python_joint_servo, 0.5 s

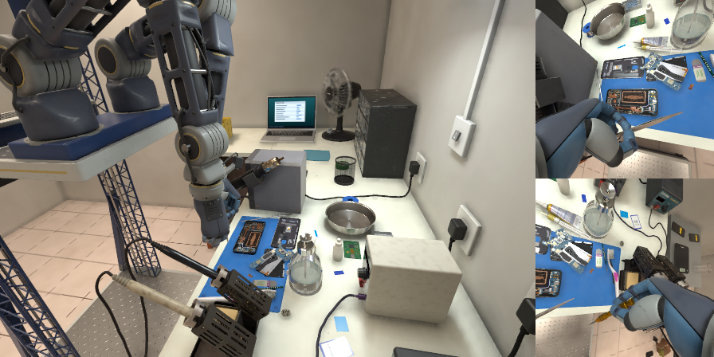R joints 5 57 -8 115 3 10 33, 579 -215 156, -45 34 -82, 54 -63 -56, 0, tips 20 36 102, 20 49 106, 4 41 103, -9 32 50. L joints -13 68 18 118 58 -26 13, 542 -67 94, -23 -44 -87, -60 -64 48, 0, tips 15 -31 90, 16 -42 92, 6 -37 58, -8 -35 50. Torso joints 724. Camera 813 -630 516, -21 87 -45, 98 20 -6
right.servo_j([0.088, 0.992, -0.147, 2.004, 0.054, 0.171, 0.571])
right.gripper.move(0.000)
right.move_thumb(0.020, 0.036, 0.102)
right.move_index(0.020, 0.049, 0.106)
right.move_middle(0.004, 0.041, 0.103)
right.move_ring(-0.009, 0.032, 0.050)
left.servo_j([-0.223, 1.191, 0.322, 2.063, 1.009, -0.461, 0.222])
left.gripper.move(0.000)
left.move_thumb(0.015, -0.031, 0.090)
left.move_index(0.016, -0.042, 0.092)
left.move_middle(0.006, -0.037, 0.058)
left.move_ring(-0.008, -0.035, 0.050)
torso.move(0.724)

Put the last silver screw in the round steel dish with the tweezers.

right.servo_j([0.193, 1.155, -0.084, 1.816, 0.125, 0.508, 0.604])
right.move_thumb(0.016, 0.041, 0.100)
right.move_index(0.019, 0.041, 0.103)
right.move_middle(0.005, 0.041, 0.103)
left.servo_j([-0.558, 1.158, 0.063, 1.995, 1.168, -0.583, -0.166])
left.move_thumb(0.016, -0.035, 0.089)
left.move_index(0.016, -0.038, 0.089)
left.move_middle(0.006, -0.037, 0.055)
left.move_ring(-0.008, -0.035, 0.049)
